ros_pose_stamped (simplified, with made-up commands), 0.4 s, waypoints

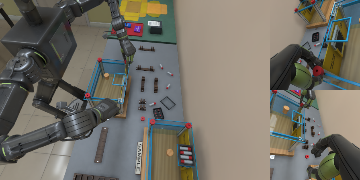R 394 -326 312, 4 8 -100, 43 90 9, 33, tips 14 22 124, 23 71 125, 7 71 125, -10 40 66, -22 39 60. L 420 90 215, -1 -1 -100, -67 75 0, 20, tips 15 -26 125, 25 -61 126, 6 -61 125, -10 -43 56, -22 -42 51. Base. Camera 519 -572 892, -3 55 -83, 100 10 3
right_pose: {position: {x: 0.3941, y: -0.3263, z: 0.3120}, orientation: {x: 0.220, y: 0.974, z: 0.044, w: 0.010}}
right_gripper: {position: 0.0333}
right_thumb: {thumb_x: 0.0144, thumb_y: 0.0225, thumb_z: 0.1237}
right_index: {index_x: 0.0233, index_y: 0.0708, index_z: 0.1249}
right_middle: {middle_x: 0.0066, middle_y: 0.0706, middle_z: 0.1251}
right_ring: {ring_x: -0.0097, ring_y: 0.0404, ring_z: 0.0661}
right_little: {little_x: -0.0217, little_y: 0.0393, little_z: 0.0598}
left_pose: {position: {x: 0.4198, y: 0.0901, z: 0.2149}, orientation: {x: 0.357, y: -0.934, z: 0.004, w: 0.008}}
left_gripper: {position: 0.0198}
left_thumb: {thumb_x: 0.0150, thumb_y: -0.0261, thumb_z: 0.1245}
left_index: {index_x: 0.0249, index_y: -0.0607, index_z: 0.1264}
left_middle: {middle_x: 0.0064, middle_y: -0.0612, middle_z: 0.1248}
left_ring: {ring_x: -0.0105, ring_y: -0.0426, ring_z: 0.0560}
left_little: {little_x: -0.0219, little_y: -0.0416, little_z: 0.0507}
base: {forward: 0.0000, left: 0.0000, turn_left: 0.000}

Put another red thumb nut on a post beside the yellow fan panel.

right_pose: {position: {x: 0.3940, y: -0.3265, z: 0.3120}, orientation: {x: 0.220, y: 0.974, z: 0.044, w: 0.010}}
right_thumb: {thumb_x: 0.0141, thumb_y: 0.0221, thumb_z: 0.1237}
right_middle: {middle_x: 0.0065, middle_y: 0.0710, middle_z: 0.1250}
right_ring: {ring_x: -0.0098, ring_y: 0.0406, ring_z: 0.0658}
right_little: {little_x: -0.0216, little_y: 0.0393, little_z: 0.0599}
left_pose: {position: {x: 0.4194, y: 0.0909, z: 0.2150}, orientation: {x: 0.357, y: -0.934, z: 0.004, w: 0.008}}
left_gripper: {position: 0.0283}
left_thumb: {thumb_x: 0.0150, thumb_y: -0.0213, thumb_z: 0.1248}
left_index: {index_x: 0.0251, index_y: -0.0659, index_z: 0.1266}
left_middle: {middle_x: 0.0064, middle_y: -0.0659, middle_z: 0.1252}
left_ring: {ring_x: -0.0107, ring_y: -0.0428, ring_z: 0.0558}
left_little: {little_x: -0.0215, little_y: -0.0415, little_z: 0.0506}
